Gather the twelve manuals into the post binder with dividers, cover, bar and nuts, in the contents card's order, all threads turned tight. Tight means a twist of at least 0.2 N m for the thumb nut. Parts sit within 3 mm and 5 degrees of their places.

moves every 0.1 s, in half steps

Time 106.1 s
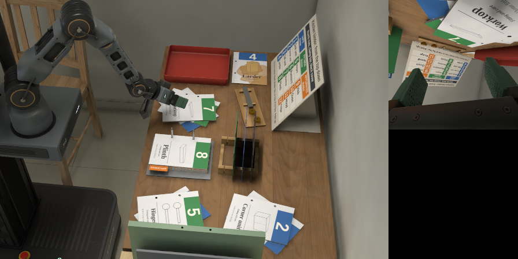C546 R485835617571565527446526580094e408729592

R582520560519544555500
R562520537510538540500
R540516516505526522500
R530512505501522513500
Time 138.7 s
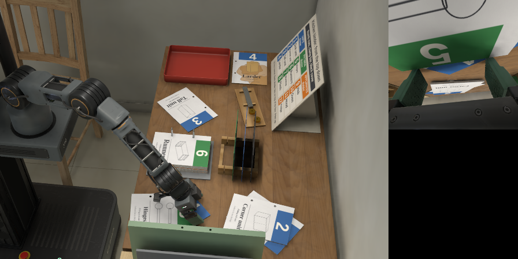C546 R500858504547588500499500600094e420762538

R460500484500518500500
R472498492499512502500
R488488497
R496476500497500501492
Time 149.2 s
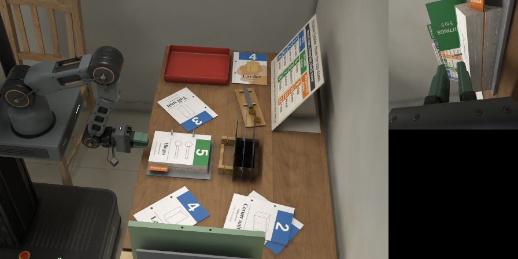C546 R457842569600504492496600499016e429759572

R525436497482480479500
R545426493473468468500
R562426492465458458500
R570432491459452452500
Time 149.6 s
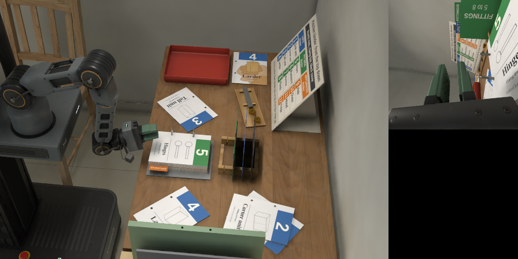C546 R468826567596479519524595480016e424752559

R567440488457450453503
R562446485454450454500
R556454484452450457500
R547458483449452460500
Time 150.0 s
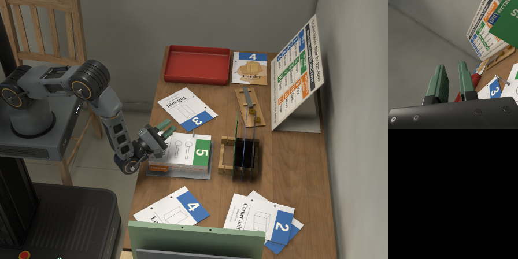C546 R480815565572465560562571467019e420753547

R541460481448452462500
R537462479446454465500
R535462480447458468500
R528466482454464472500
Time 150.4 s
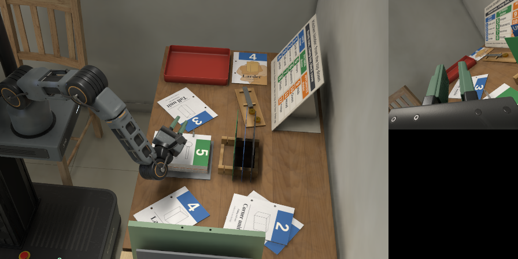C546 R488807560539480590587539471019e419754543

R523474486462470478500
R516484489475480486500
R510490492484488492500
R504494498
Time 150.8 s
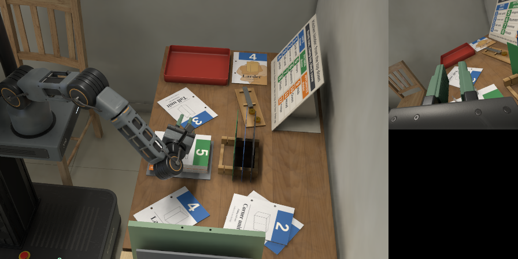C546 R491804558525493597594526477019e419756542

hold
hold
hold
hold
B508500500
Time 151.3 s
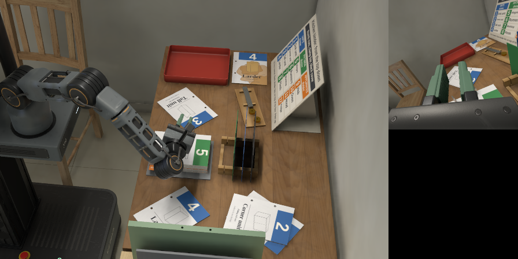C546 R491804558525493596594526477019e419756542

B521500500
R506504499 B536500500
B548500500
B556500500
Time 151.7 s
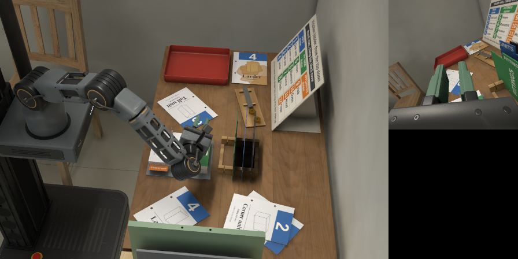C546 R507804556525493596594526477019e433756541

B559500500
B556500500
B551500500
B542500500
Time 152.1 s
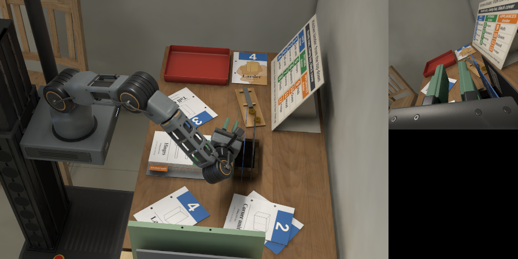C546 R531804554525493597594526477019e457756538

B528500500
B513500500
hold
hold
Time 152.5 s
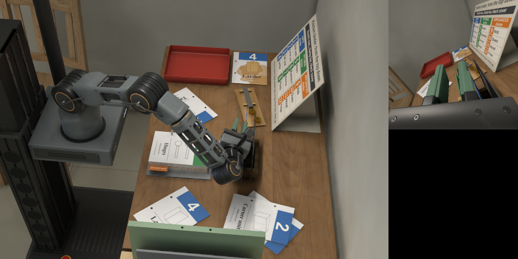C546 R536804553525493597594526477019e464756537

hold
hold
hold
R498504492497500498500
R497508479493498496500
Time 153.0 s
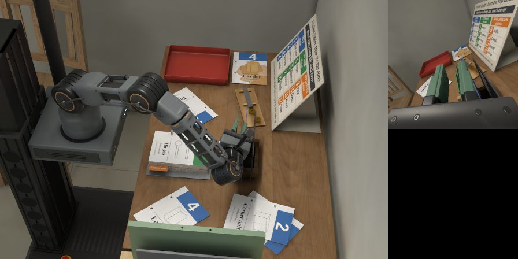C546 R536805552525495597594525477019e464756537

R494514458487496491500
R490522439479494489500
R483538420472492484500
R479554410468490484500
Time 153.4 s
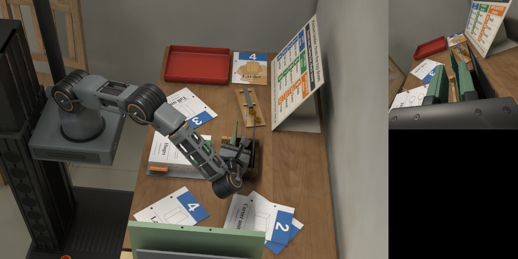C546 R533811538520509598597512479019e463761531

R480580428467488486500
R486598455467488488500
R496596483471488493500
R503578502477490495500
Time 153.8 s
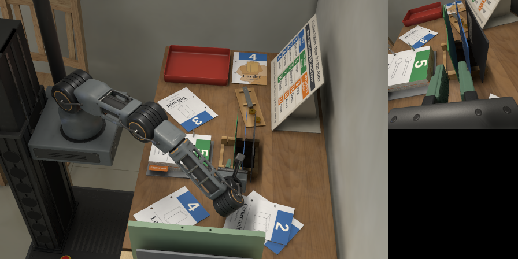C546 R531830529513529595599501486019e463775526

R505554510486492496500
R505530510492494497500
R503512507
R501504503
